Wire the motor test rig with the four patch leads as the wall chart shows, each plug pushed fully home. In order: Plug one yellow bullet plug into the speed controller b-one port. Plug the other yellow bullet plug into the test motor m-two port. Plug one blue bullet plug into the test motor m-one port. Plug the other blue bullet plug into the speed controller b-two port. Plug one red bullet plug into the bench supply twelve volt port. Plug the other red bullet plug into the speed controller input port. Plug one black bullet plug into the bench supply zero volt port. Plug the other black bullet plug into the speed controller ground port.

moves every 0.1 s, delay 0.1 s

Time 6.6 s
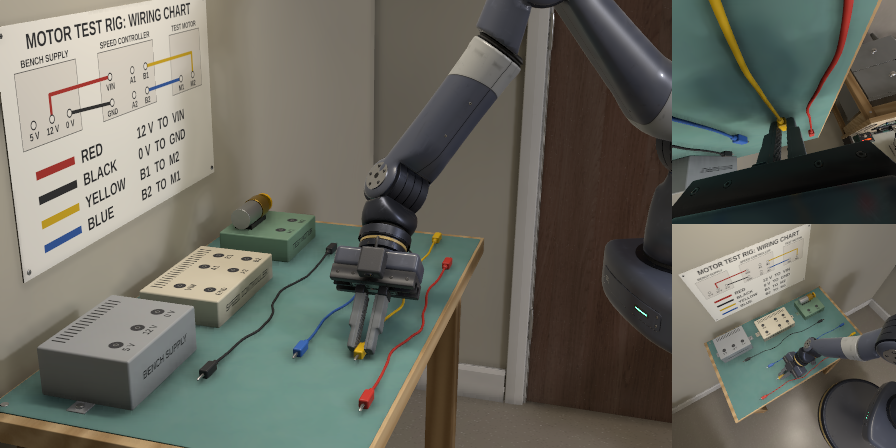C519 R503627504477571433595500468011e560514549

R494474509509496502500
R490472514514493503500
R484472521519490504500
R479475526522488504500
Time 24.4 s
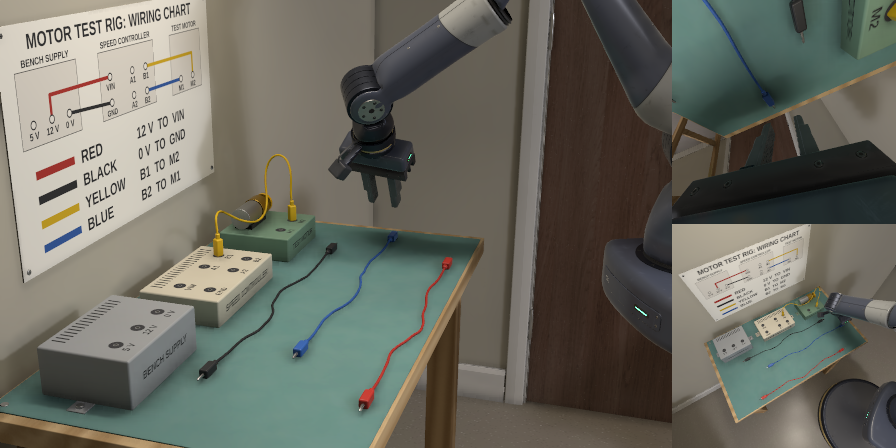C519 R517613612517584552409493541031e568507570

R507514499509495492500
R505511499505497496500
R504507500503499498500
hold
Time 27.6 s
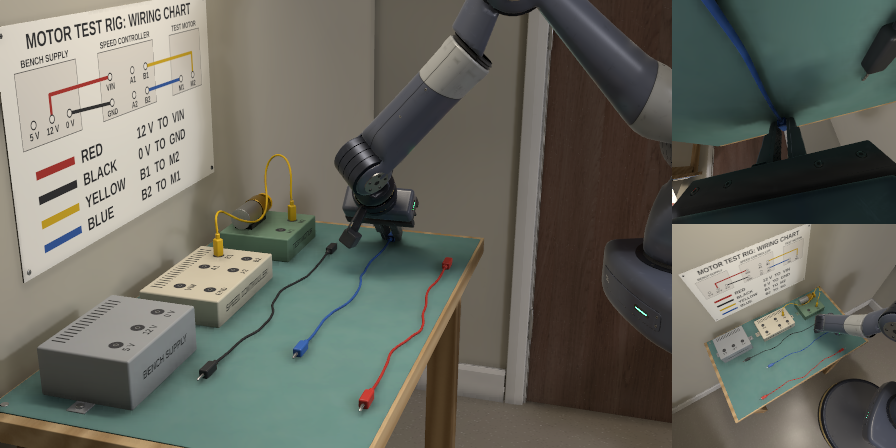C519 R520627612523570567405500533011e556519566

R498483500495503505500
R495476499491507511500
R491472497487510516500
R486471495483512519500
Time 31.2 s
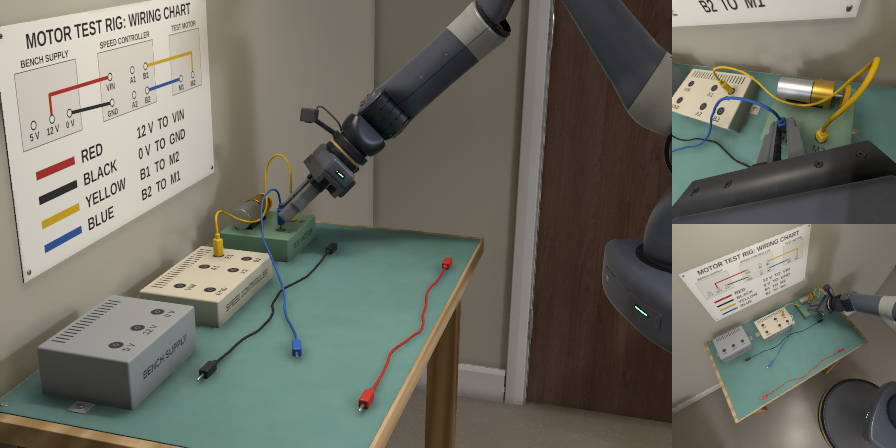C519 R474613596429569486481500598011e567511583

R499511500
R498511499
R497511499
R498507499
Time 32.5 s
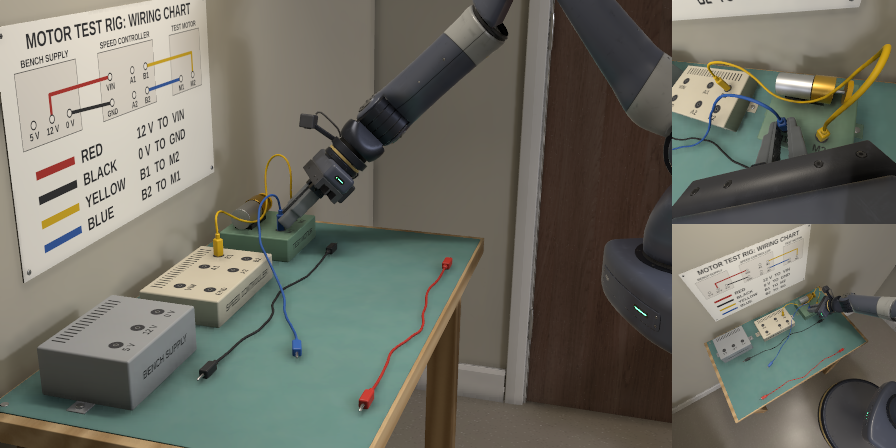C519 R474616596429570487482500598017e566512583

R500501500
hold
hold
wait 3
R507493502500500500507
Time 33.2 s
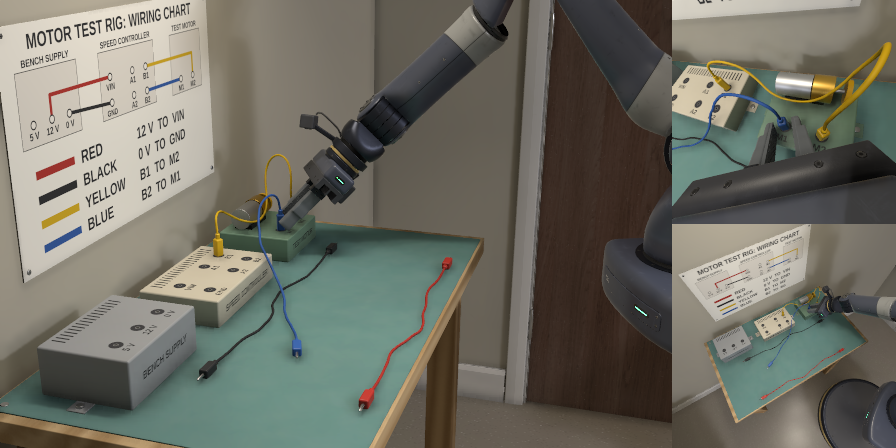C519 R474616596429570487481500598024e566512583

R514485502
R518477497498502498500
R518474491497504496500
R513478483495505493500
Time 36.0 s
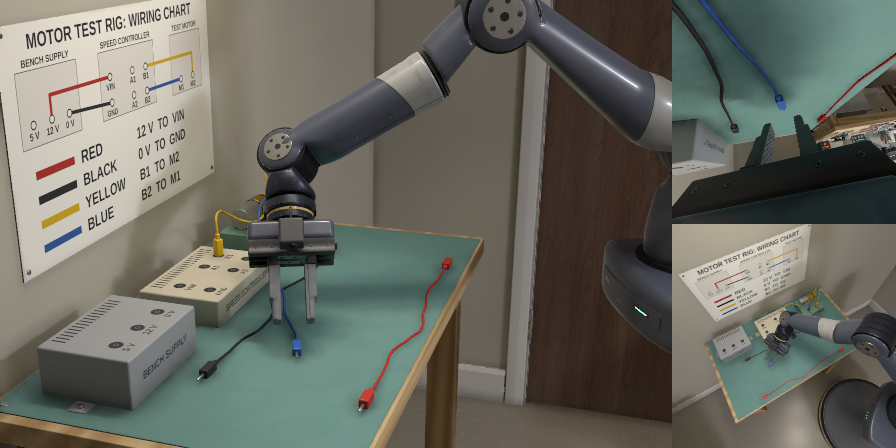C519 R482619507504571430600500506031e548529553

hold
hold
hold
hold
R503505500500500500491
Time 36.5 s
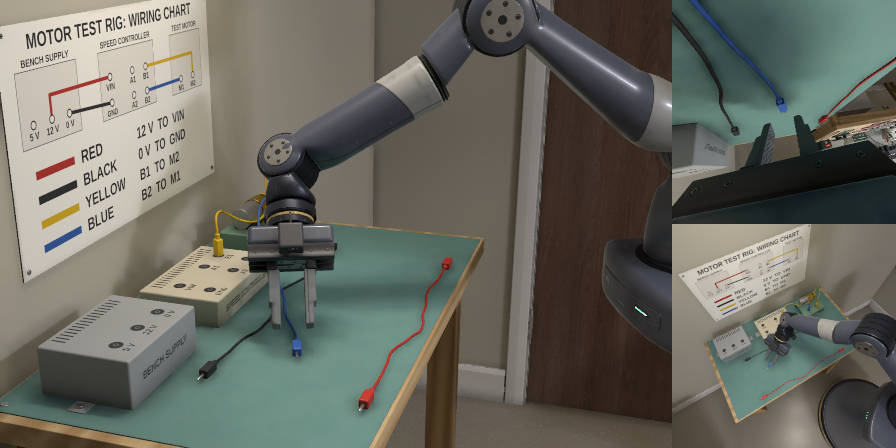C519 R481620507504571429600500505031e548530553

R505512499
R504515499
R502513500
R501508501
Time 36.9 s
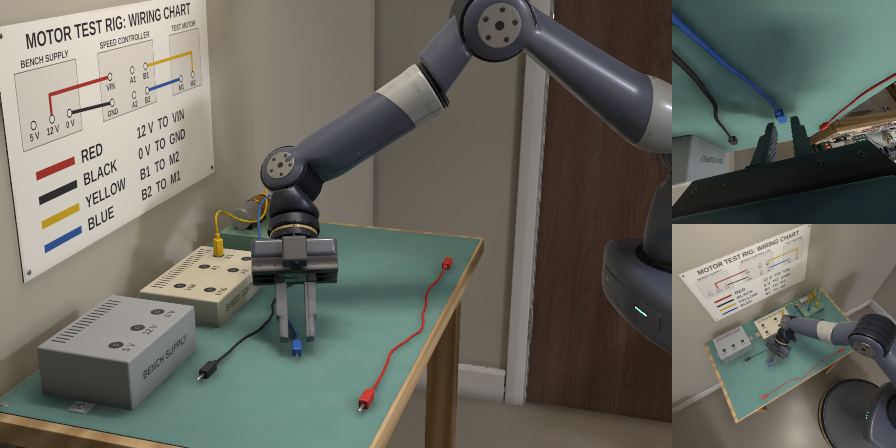C519 R483625506504571429600500505022e547532553

R500504501
hold
R501500500
R501499500500500501478
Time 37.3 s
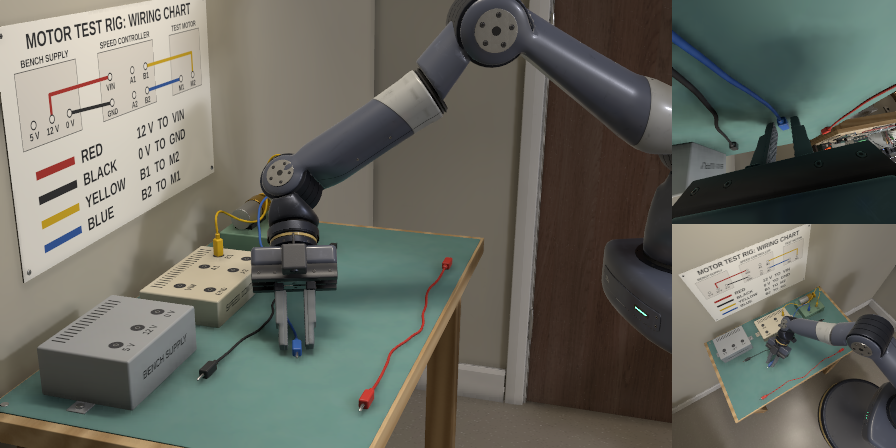C519 R482627506504571429600500505022e546534553

hold
R501499501500500500500
hold
hold
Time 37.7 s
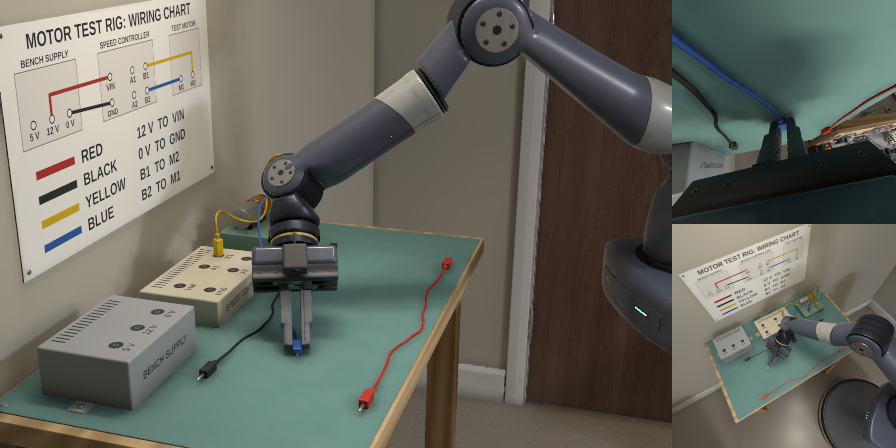C519 R482627506503571429600500505011e546533552

hold
R500491501502500501500
R500482503505499501500
R498474508512497503500
R495470515519496505500
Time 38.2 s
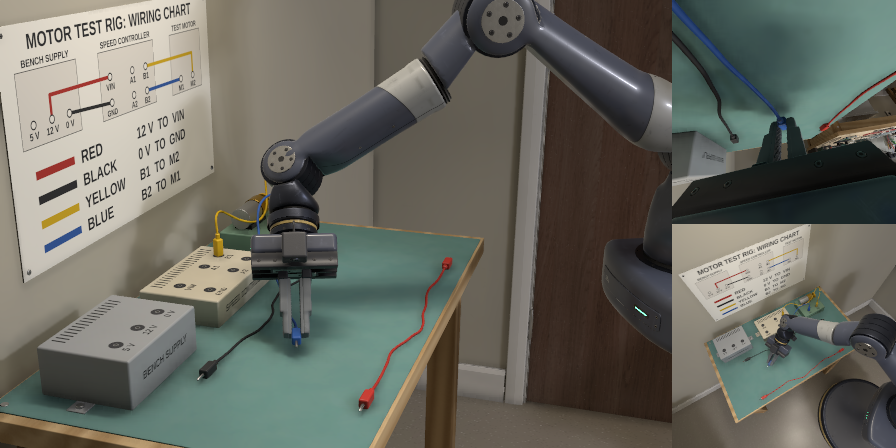C519 R482622508503575434600501506011e548530552

R493468523524495506500
R490471529528494507500
R488476534530494508500
R487481538530494508500
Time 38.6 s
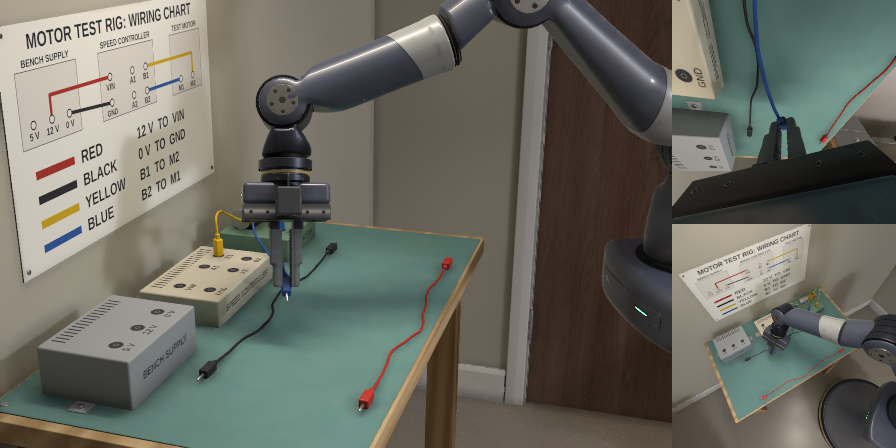C519 R478609518499594466599507516011e554521549

R486484540530493508500
R486488541530493508500
R486492542530494508500
R485494543530494508500
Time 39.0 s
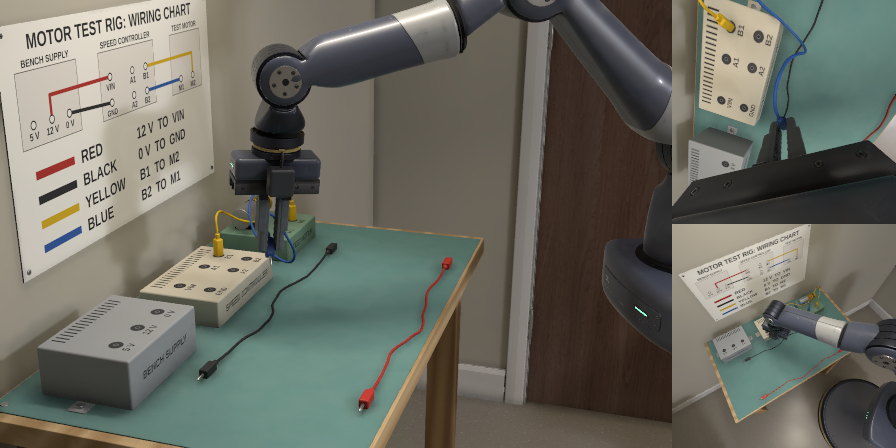C519 R472603536489599510595508529011e557518545

R485498543530494508500
R486503543529494508500
R488507539526494507500
R490510532522495506500
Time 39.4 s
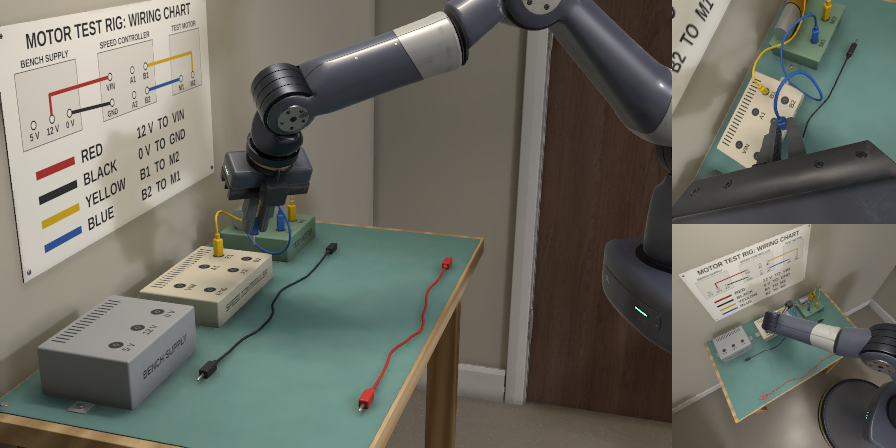C519 R465603554476584548592504539011e556521543

R493513523516497504500
R496515515509498502500
R499512509504499501500
R500507505502500501500
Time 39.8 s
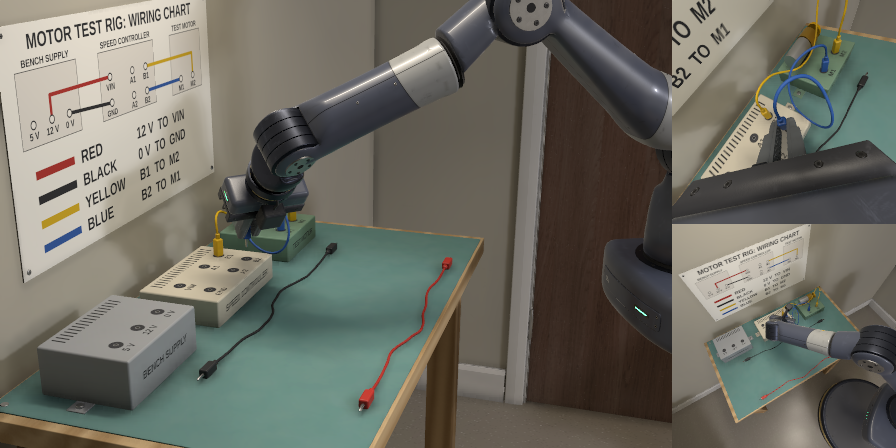C519 R462608563469571563590500544011e552526542

R501503502
hold
hold
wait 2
R500504501
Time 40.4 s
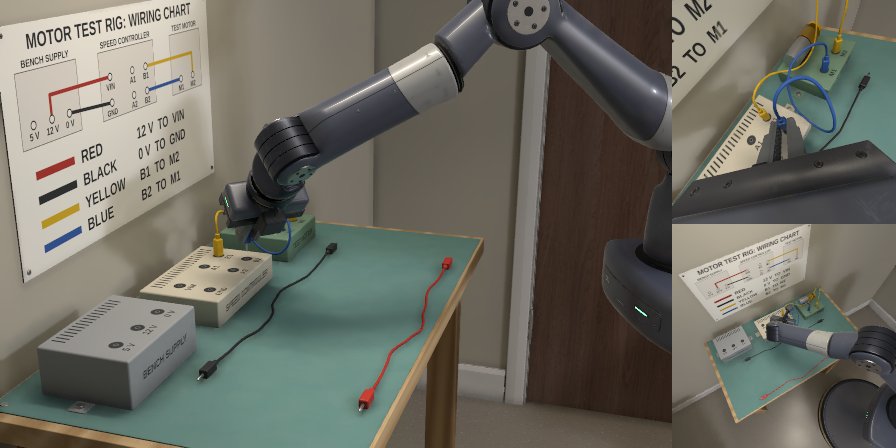C519 R462609563469571564590500544011e552526541

R500507501
R500507501
R501505501
R501505501
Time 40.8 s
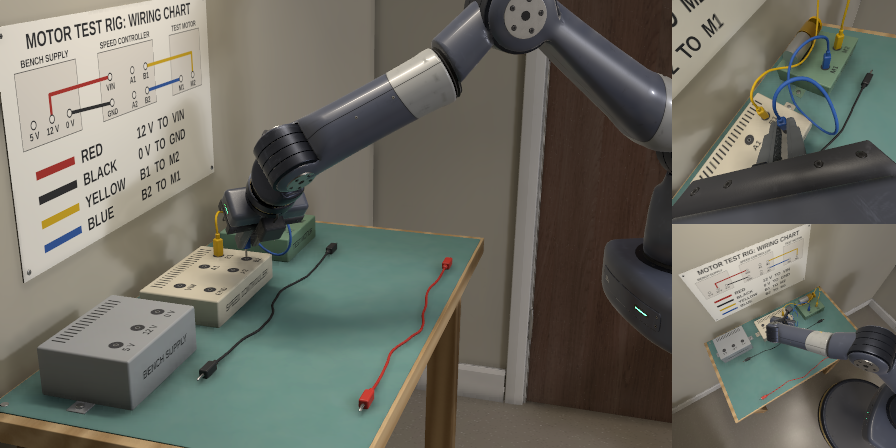C519 R462612563469571564590500544011e551528541

R501505501
hold
hold
hold
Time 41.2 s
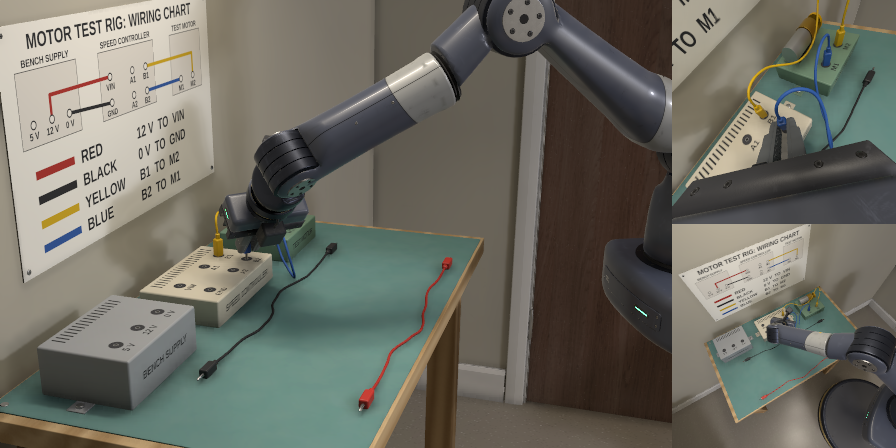C519 R462613563469570564590500544011e550529541

hold
R501505501
R500509502
R500511503
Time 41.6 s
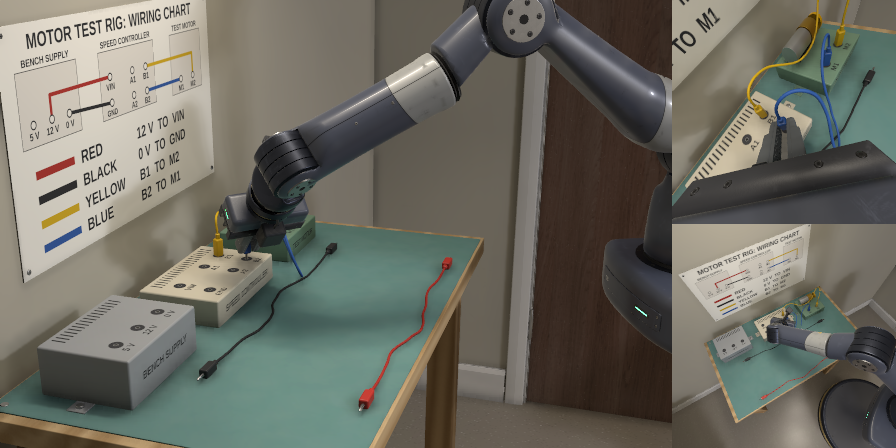C519 R462614563469570564590500544011e550529541

R499512504499499500500
hold
hold
R500503501
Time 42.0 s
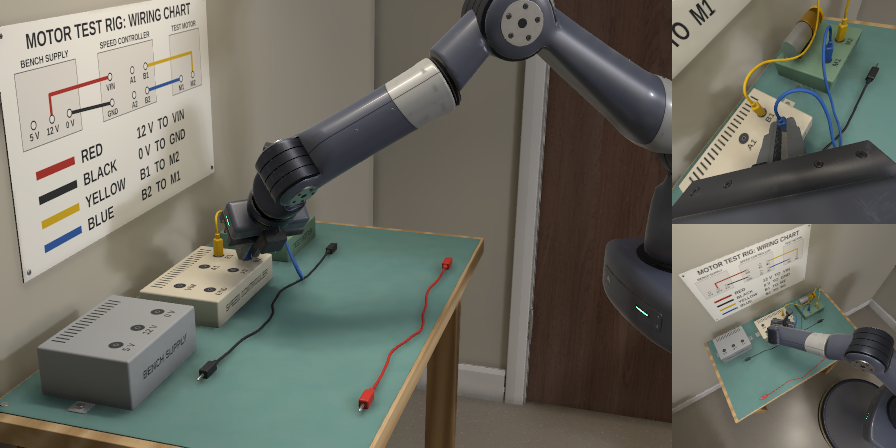C519 R462616563468570564590500544011e549530541

R501498500
R501497500
R501497500
hold
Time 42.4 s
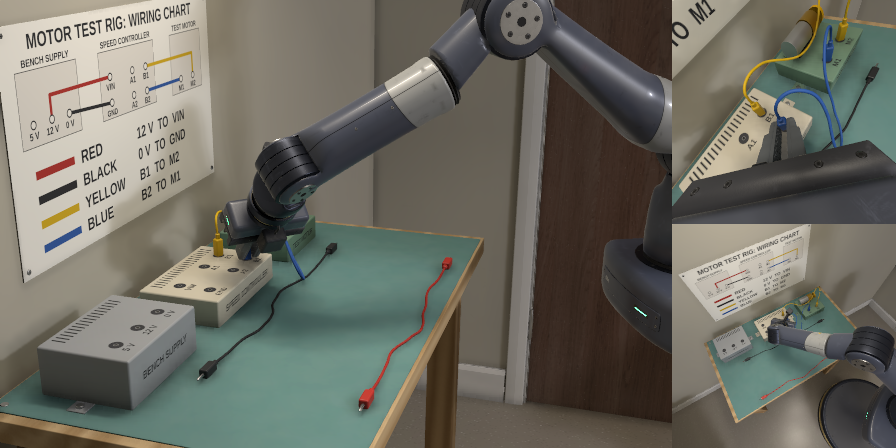C519 R462616563469571563590500544011e550530541

hold
R501498500500500500513
R501499500
hold
R501501501
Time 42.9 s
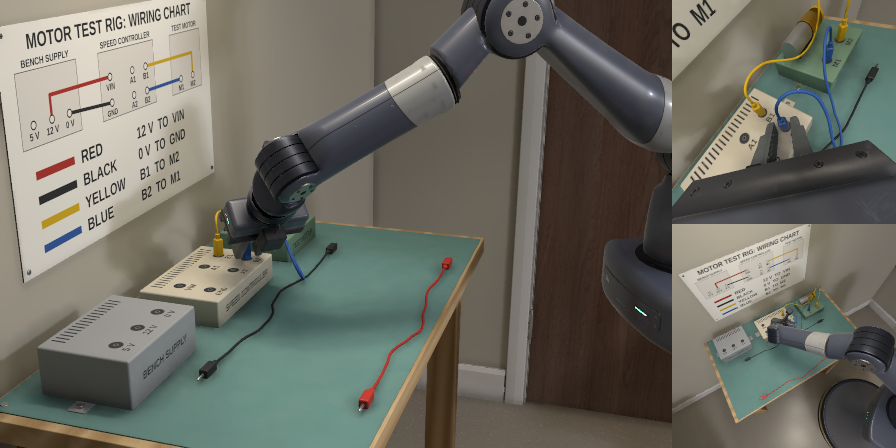C519 R462615563469571563590500544024e550529541

hold
hold
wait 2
R504493495500500501507
R507485487
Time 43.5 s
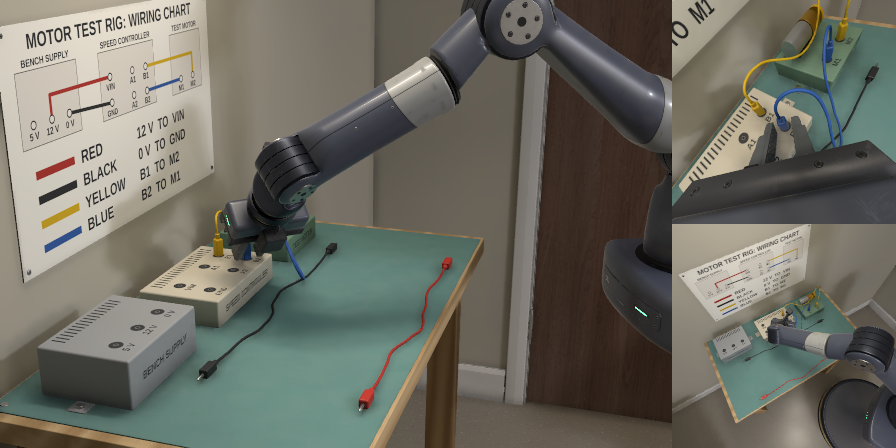C519 R462616563469571563590500544024e550530541

R512476477496502500500
R516471469491504499500
R521473458482507498500
R524480449474510498500
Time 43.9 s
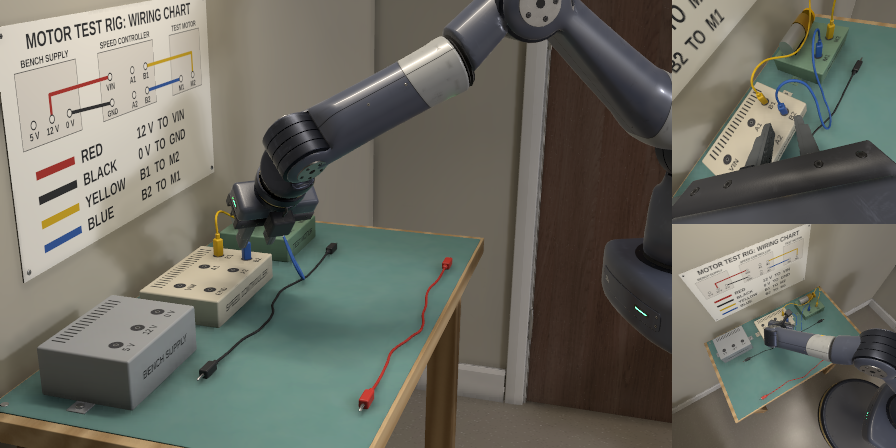C519 R467606554470575559591503542031e555522538

R526486444469512498500
R527491441467512497500
R527496442467512497500
R527499442467512497500
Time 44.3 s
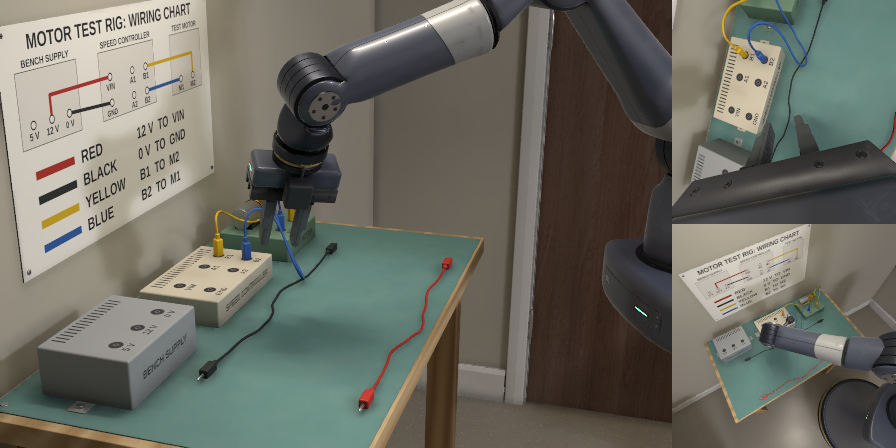C519 R477600530480594527596515522031e563513538

R527503443468512497500
R527506443467513497500
R527509444467513497500
R526512446468512498500
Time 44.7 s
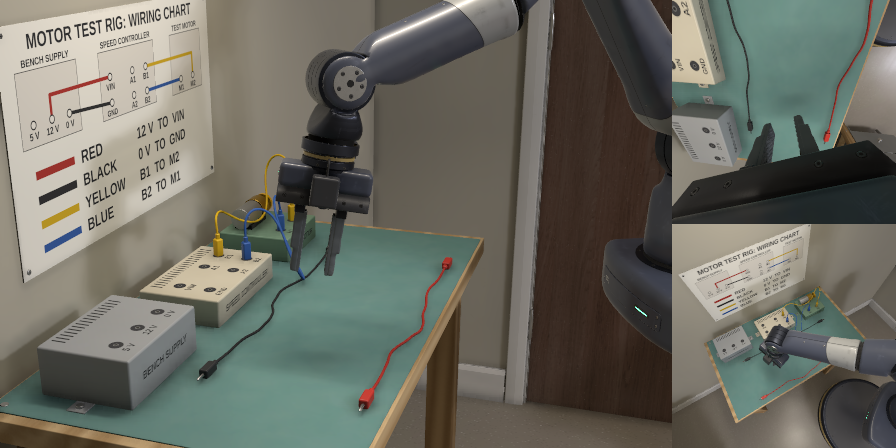C519 R489602504484597482599516496031e569508539

R523516451470511498500
R519518459473510498500
R515520469478508498500
R511520479485506499500
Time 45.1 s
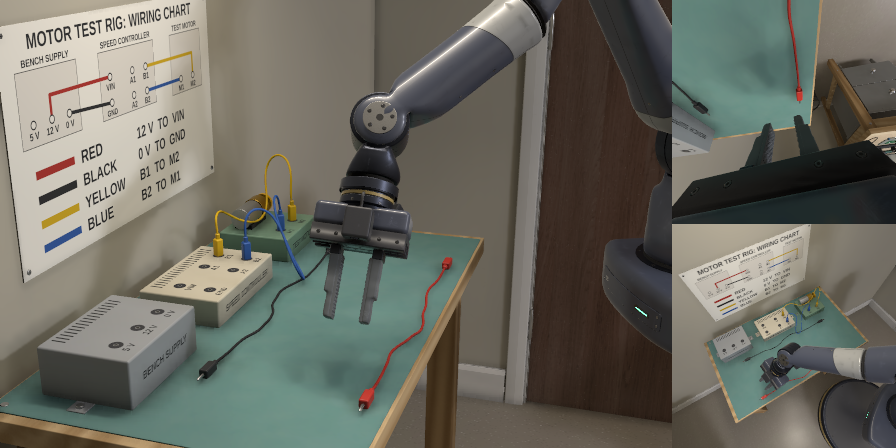C519 R499609482480581445597506475031e570507537

R507520487490504500500
R505519492494503500500
R503513497497501500500
R502507499498500500500
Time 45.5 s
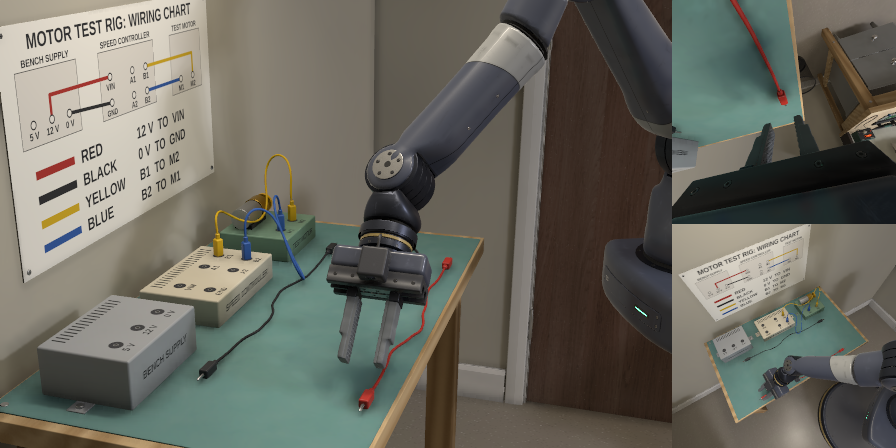C519 R502617475477572434595501467031e566512534

hold
hold
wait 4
R500499501
hold
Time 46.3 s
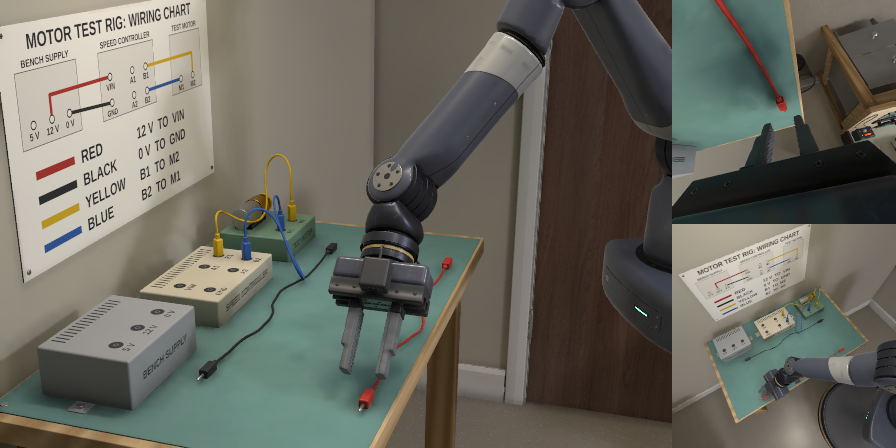C519 R502619475477571433595500468031e565513534

hold
hold
R503506500500500500491
R505513500
R504514500
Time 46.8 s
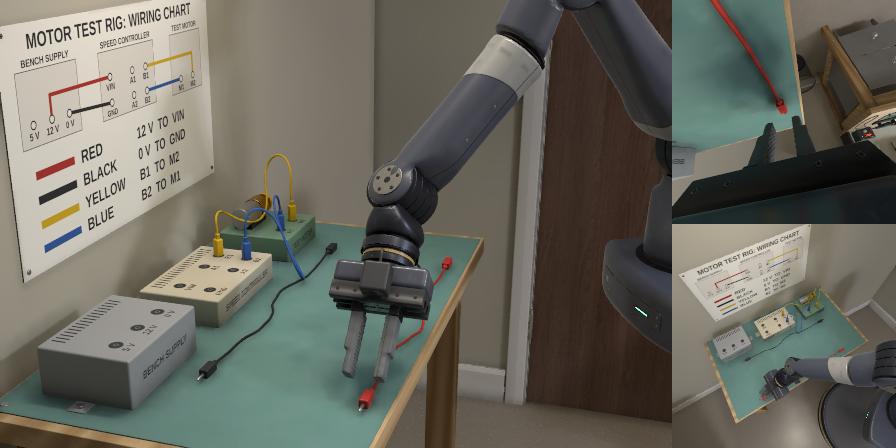C519 R503621475477571433595500468022e564514533

R502512500
R501509500
R500504501
hold
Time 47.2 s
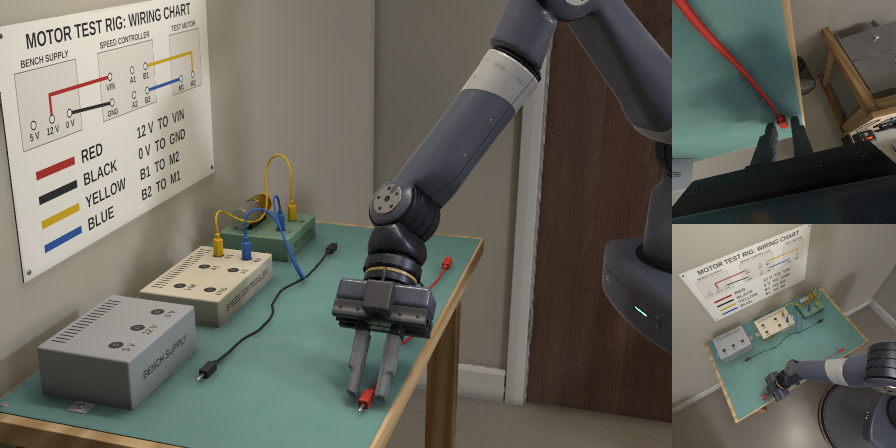C519 R503626474477571433595500468022e562517532

R501499501
R501499501500500500478
hold
hold
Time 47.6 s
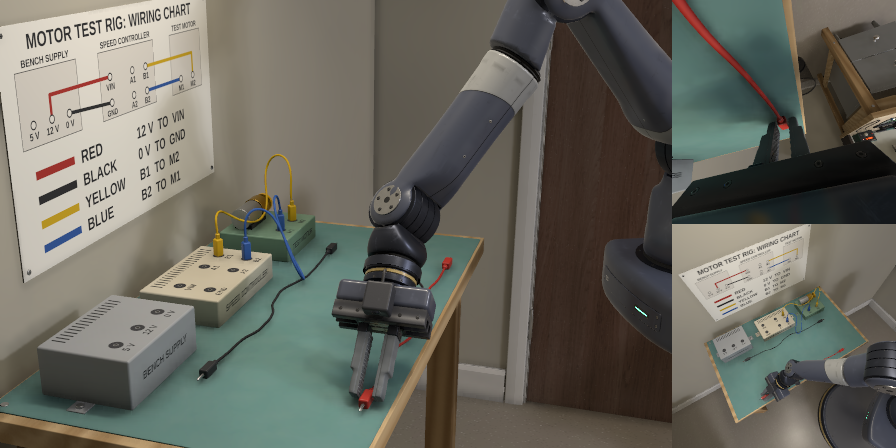C519 R503627474477571433595500468013e562517532

hold
hold
hold
R500491501501499501500
R499482501503497502500
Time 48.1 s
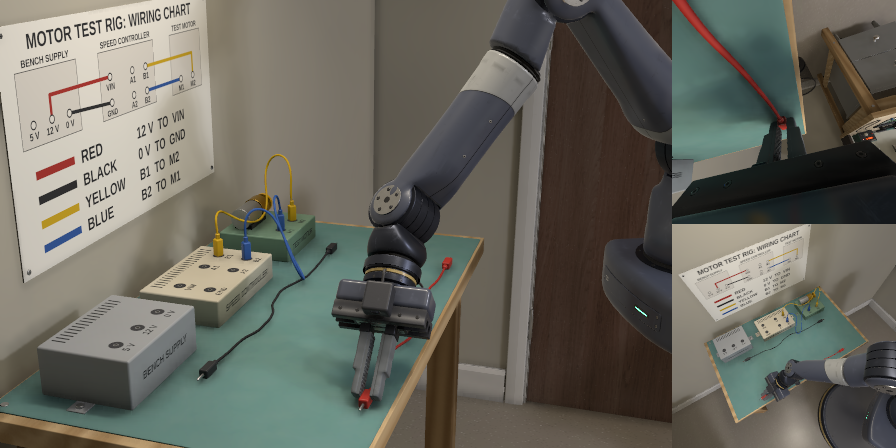C519 R503626474477571433595500468011e562517532

R496476501507494504500
R492474502511491506500
R487472504516488507500
R483473505519486509500
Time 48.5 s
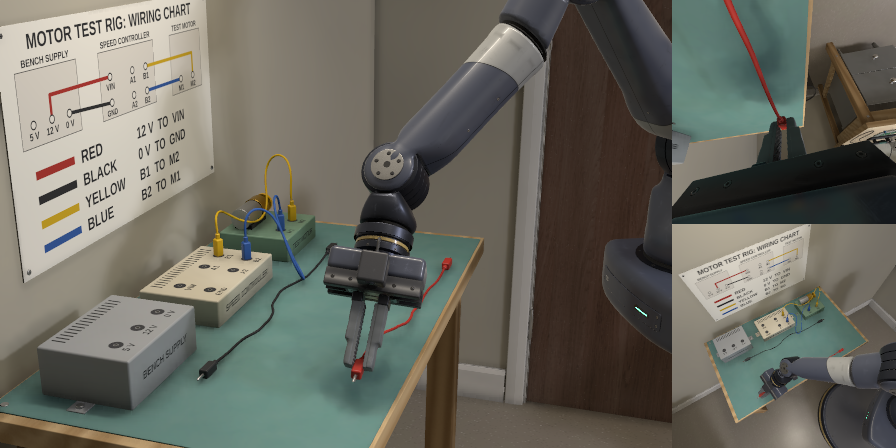C519 R500616475479578441597510479011e566512533

R477474507521484511500
R471475509523482512500
R467479511524482512500
R465482511524482512500
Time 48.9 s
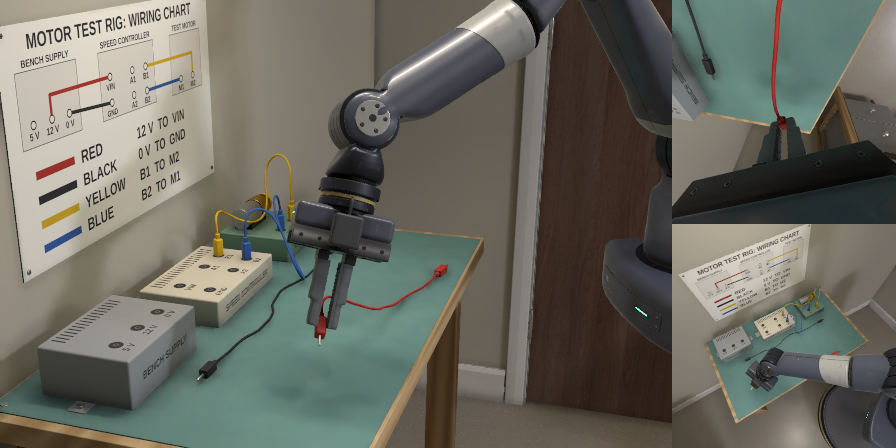C519 R489605478478590463595528511011e569511531

R464484511523482512500
R463487511523482512500
R462490512524482512500
R462492512523482512500
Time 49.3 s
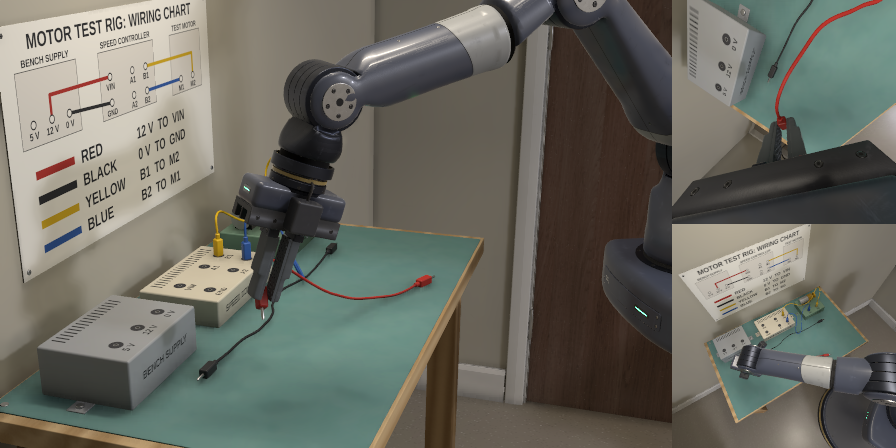C519 R472598483468594490582533547011e563518526

R461494512523481513500
R462497511523481512500
R461500511524481512500
R461503512523482512500
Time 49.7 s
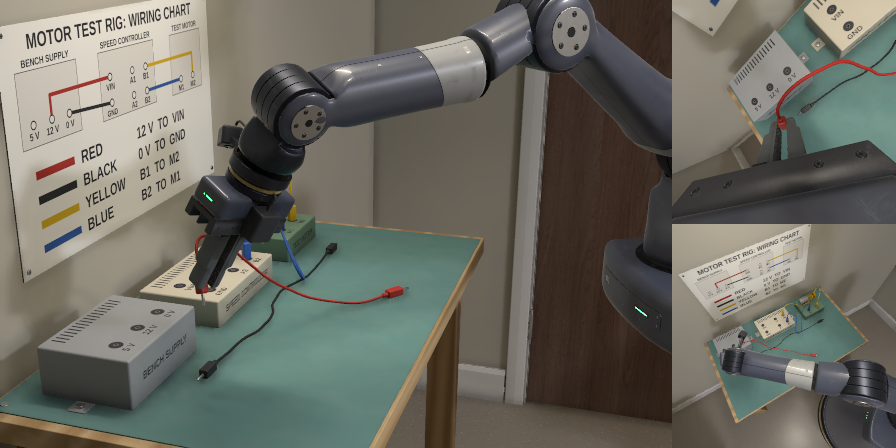C519 R455596487452587511559523577011e557530521

R464506512521483512500
R469509510517486510500
R478512507512490506500
R485514505508493504500
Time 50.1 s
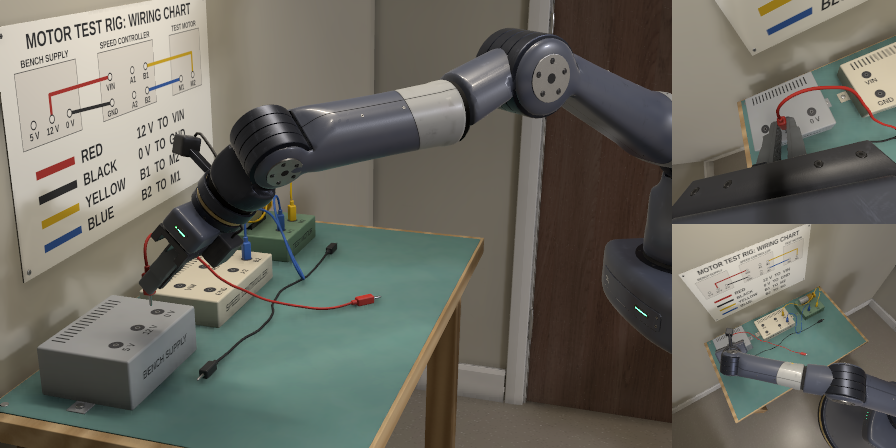C519 R440599492436574522538505592011e552543518

R492510503
R497506502501499501500
R499502501
hold
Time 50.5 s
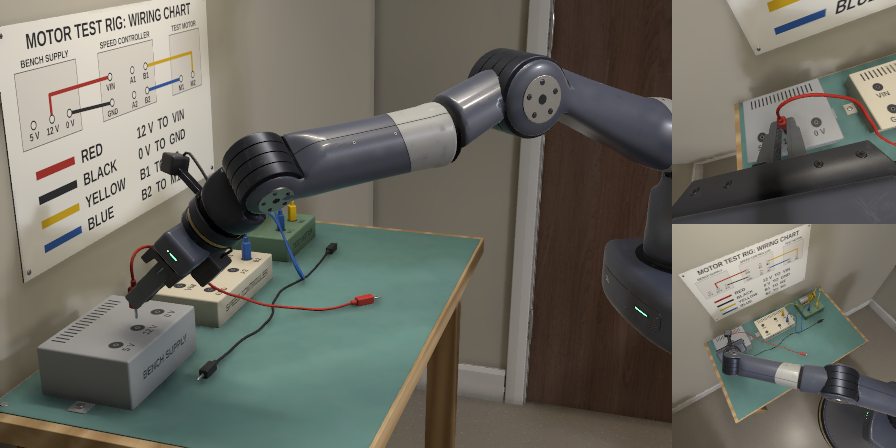C519 R436603493433571523534501594011e549549518

hold
hold
R502502501501499501500
R502506501
R502506501
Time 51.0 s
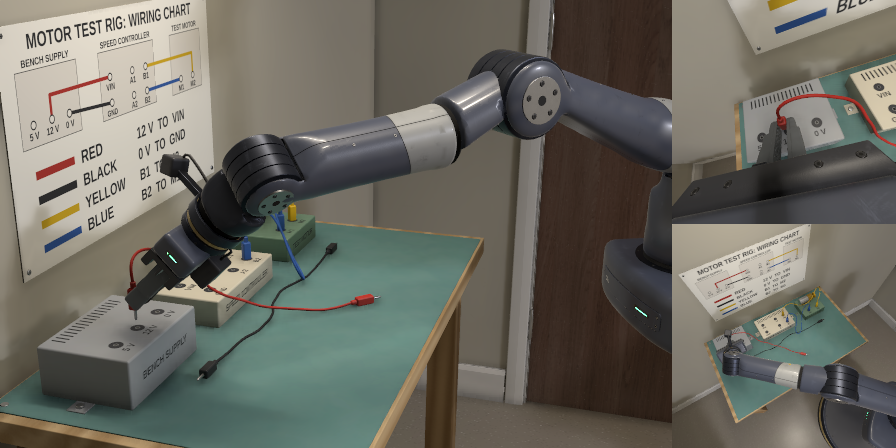C519 R436604493432570523533500594011e549549518

R501505501
R501504501
R501504501
R501503501
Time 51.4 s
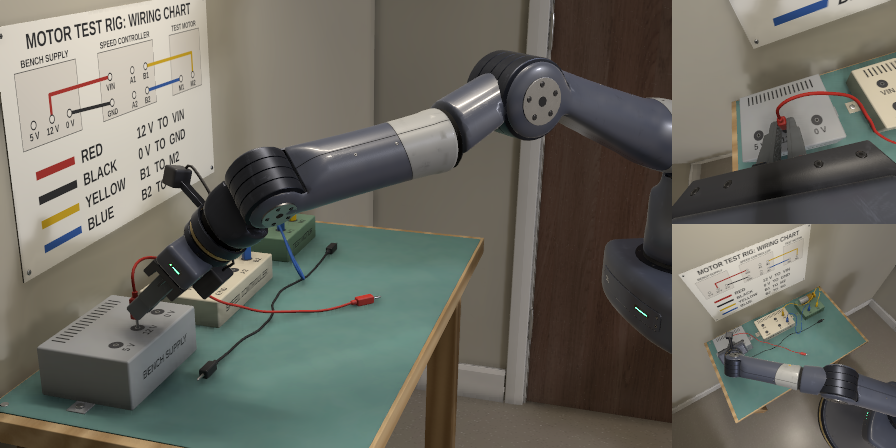C519 R436607493432570523533500594011e549550517

hold
hold
R500505501
R500509501
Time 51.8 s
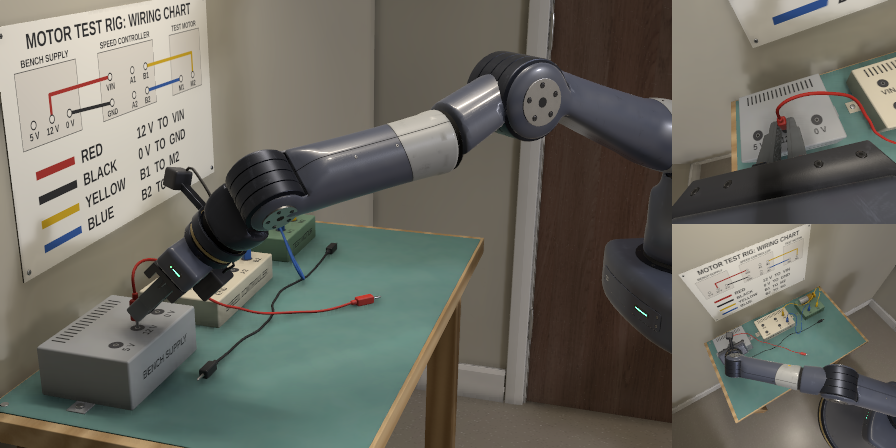C519 R436607493432569523533500595011e549550517

R499511502
R498511502
R498511502
hold
